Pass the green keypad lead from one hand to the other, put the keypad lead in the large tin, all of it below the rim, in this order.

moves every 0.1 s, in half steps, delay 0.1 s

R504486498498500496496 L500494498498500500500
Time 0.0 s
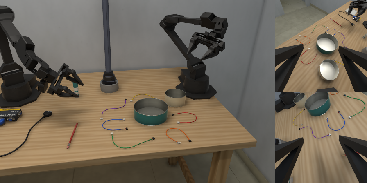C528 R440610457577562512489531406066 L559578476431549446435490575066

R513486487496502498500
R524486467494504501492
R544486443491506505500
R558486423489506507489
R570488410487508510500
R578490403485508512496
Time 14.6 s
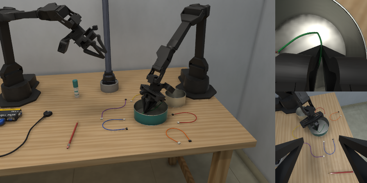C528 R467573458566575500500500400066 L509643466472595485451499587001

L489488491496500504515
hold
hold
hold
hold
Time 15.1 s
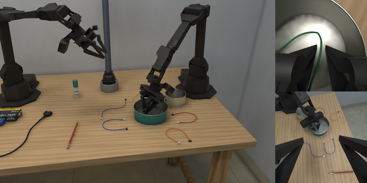C528 R467573458566575500500500400066 L509643466472595485451499587016

L491474491
L493458491
L497430488
L500400486493500509500
L504380483491500511500
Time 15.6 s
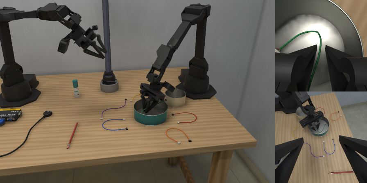C528 R467573458566575500500500400066 L509641466472595486451499587016

L508368485487498513540
L513364489488500515540
L517362494488498515540
L520370498488500515540
L518382502489498513500
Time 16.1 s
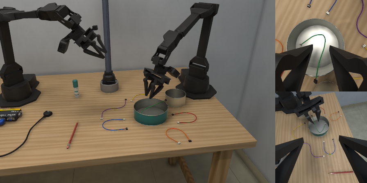C528 R467573458566575500500500400066 L512620465467593482451499587035

L516400502491500511500
L512418503491500509500
L506440499493500509500
hold
hold
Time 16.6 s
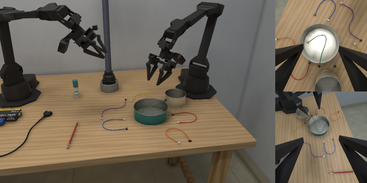C528 R467573458566575500500500400066 L516604467463590479451500587066

hold
L502498498498504500460
L506524501501510494460
L513556505507518487460
L517588508514522480467
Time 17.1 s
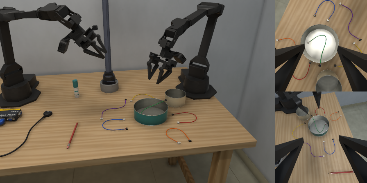C528 R467573458566575500500500400066 L517605467463591479453501588057

L517606508518524478500
L513612509517522476500
L507608509514518480500
L501596508509514487500
L497574506
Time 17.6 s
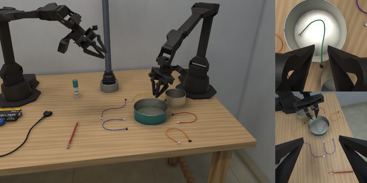C528 R467573458566575500500500400066 L520627469477597496469497595024

L494552505502504498500
L494530503
hold
hold
L496500500500502500476
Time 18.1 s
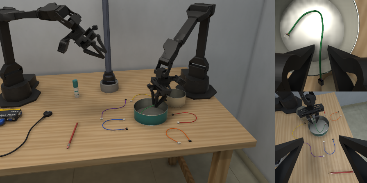C528 R467573458566575500500500400066 L519636469479598498471496596024

hold
hold
hold
hold
hold
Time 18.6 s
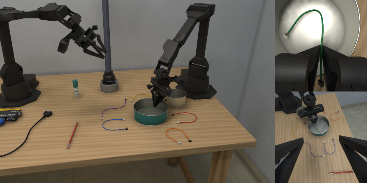C528 R467573458566575500500500400066 L519636470479598498471496596000

hold
L489492491
L480486482
L467486474497500506500
L460488470495500511500
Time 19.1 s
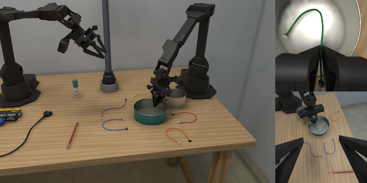C528 R467573458566575500500500400066 L519636469480598499471495596000

L463496476494500517500
L470504481492500521500
L480512486491498525500
L493524495493496525500
L500528498494496521500
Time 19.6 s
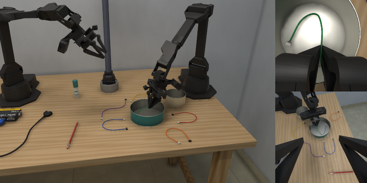C528 R467573458566575500500500400066 L513637466470595496473496596000

L502526498496494517500
L502516498497494510500
hold
hold
hold
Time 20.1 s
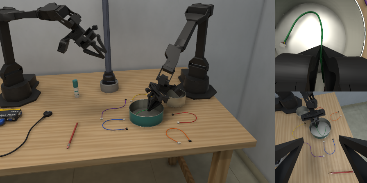C528 R467573458566575500500500400066 L512640465459591492472496596000

L506490499499500492500
L504472500500502484500
L500452498502504478500
L493434495499506476500
L489428491498506478500
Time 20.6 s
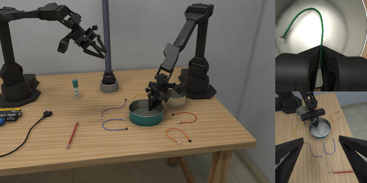C528 R467573458566575500500500400066 L514640466467594494470495595000

L487434491498504482500
L487448491
R494470505
hold
hold
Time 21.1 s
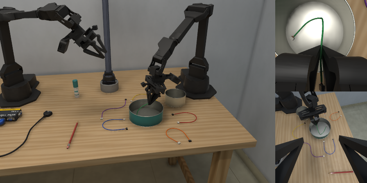C528 R467573458566575500500500400066 L513632466480598497471497596000

hold
L479482488496500504500
L468486483500498504500
L457490479501498506500
L455494479499498508500
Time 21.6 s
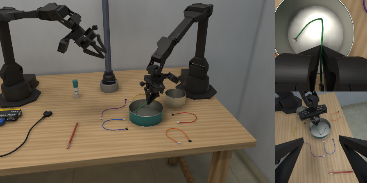C528 R467573458566575500500500400066 L511631465480598498470496595000

L462492482
hold
hold
hold
hold
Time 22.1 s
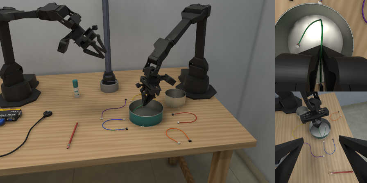C528 R467573458566575500500500400066 L507632464478597498470495595000

hold
L495506492495500509500
L501522492495498513500
L507538493494498515500
L507546493496496517500
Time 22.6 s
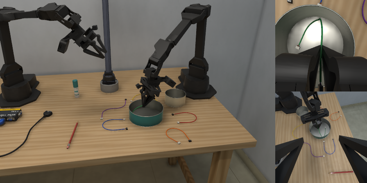C528 R467573458566575500500500400066 L507634463474596496471496596000

L506542495494496523500
L504536498493496525500
L504524498494496521500
hold
hold
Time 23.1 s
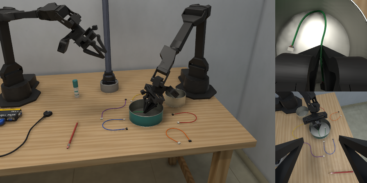C528 R467573458566575500500500400066 L508642463461592492471496596000

hold
hold
L502498496498498500500
L502498496498498500516
hold
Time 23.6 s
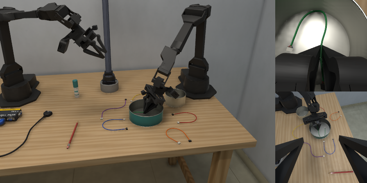C528 R467573458566575500500500400066 L508642463460591492470496595000

hold
hold
L500494498
L502480498
L500460498
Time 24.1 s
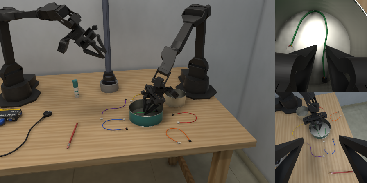C528 R467573458566575500500500400066 L508642463461592492470496595016

L499430494
L497400488492500505500
L496378484489500507500
L500366486489498509540
L507362487489498509540
